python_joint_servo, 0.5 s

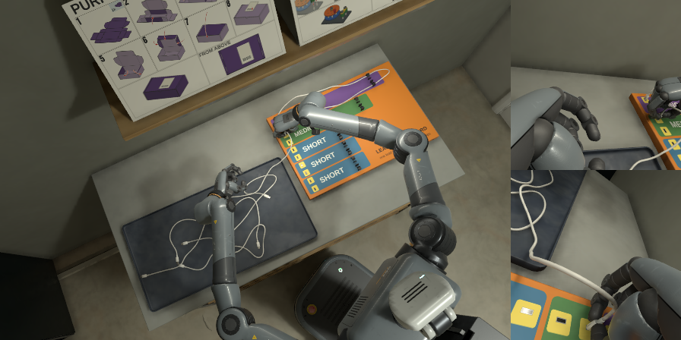R joints 51 62 -57 72 103 -48 -38, 668 -326 28, 0 1 -100, 70 72 0, 0, tips 15 35 107, 24 51 109, 6 44 64, -14 42 56. L joints 71 33 -69 69 111 -40 29, 660 -75 118, -41 -65 -64, -90 39 17, 9, tips 17 -28 107, 25 -64 109, 6 -44 75, -13 -41 66. Torso joints 648. Base. Camera 325 154 1508, 22 -19 -96, -78 -62 -5
right.servo_j([0.897, 1.087, -1.003, 1.259, 1.806, -0.833, -0.666])
right.gripper.move(0.000)
right.move_thumb(0.015, 0.035, 0.107)
right.move_index(0.024, 0.051, 0.109)
right.move_middle(0.006, 0.044, 0.064)
right.move_ring(-0.014, 0.042, 0.056)
left.servo_j([1.232, 0.582, -1.198, 1.198, 1.939, -0.704, 0.502])
left.gripper.move(0.009)
left.move_thumb(0.017, -0.028, 0.107)
left.move_index(0.025, -0.064, 0.109)
left.move_middle(0.006, -0.044, 0.075)
left.move_ring(-0.013, -0.041, 0.066)
torso.move(0.648)
base.move(0.000, 0.000, 0.000)

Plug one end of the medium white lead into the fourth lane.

right.servo_j([0.898, 1.092, -1.004, 1.268, 1.801, -0.835, -0.655])
right.gripper.move(0.001)
right.move_thumb(0.018, 0.040, 0.104)
right.move_index(0.024, 0.050, 0.104)
right.move_middle(0.006, 0.044, 0.068)
right.move_ring(-0.014, 0.041, 0.060)
left.servo_j([1.233, 0.583, -1.197, 1.199, 1.939, -0.705, 0.503])
left.move_index(0.026, -0.064, 0.109)
